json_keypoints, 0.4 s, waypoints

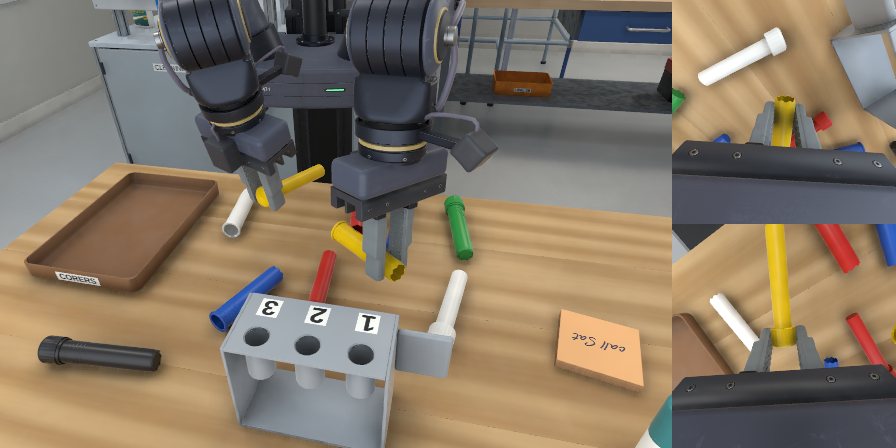R 569 -2 72, -22 11 -97, 56 83 -3, 26. L 700 153 73, 14 0 -99, 66 -75 9, 21. Camera 1077 134 389, -81 -7 -58, -7 100 -2
{"right": {"points": [595.7, -15.2, 188.4, 556.6, -20.9, 72.7, 582.4, 17.6, 71.4]}, "left": {"points": [683.4, 153.5, 192.3, 713.9, 137.9, 75.4, 686.7, 168.9, 71.5]}}

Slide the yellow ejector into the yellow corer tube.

{"right": {"points": [593.8, -50.5, 188.0, 570.3, -25.9, 72.5, 589.2, -19.3, 71.8]}, "left": {"points": [682.9, 145.8, 192.4, 714.4, 139.3, 76.3, 697.4, 149.3, 72.9]}}
